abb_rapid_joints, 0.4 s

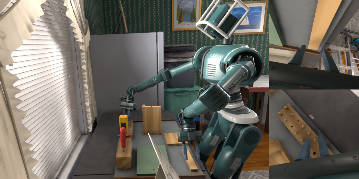R joints 64 27 -79 49 -87 54 134, 627 -177 825, 22 39 -89, 86 -51 -1, 22. L joints 73 46 -122 120 52 -90 -2, 293 288 804, 0 50 -87, -100 0 0, 48. Torso joints 445. Base. Camera 555 1122 1351, 0 -97 -23, -100 1 -4
T_ROB_R: MoveAbsJ [64.1,26.9,-79.3,49.4,-86.9,54.0,134.4], vmax, fine, tool0;
T_ROB_R: g_MoveTo 22.4;
T_ROB_L: MoveAbsJ [73.0,45.5,-122.1,119.7,52.3,-90.5,-2.2], vmax, fine, tool0;
T_ROB_L: g_MoveTo 47.5;
Set_torso [444.7];
Set_base [0.0,0.0,0.0];

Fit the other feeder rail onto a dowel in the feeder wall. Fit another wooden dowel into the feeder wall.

T_ROB_R: MoveAbsJ [63.3,26.3,-79.4,48.6,-87.3,52.4,134.3], vmax, fine, tool0;
T_ROB_L: MoveAbsJ [71.8,44.7,-122.5,118.0,51.1,-89.3,-2.5], vmax, fine, tool0;
Set_base [0.2,0.1,0.0];
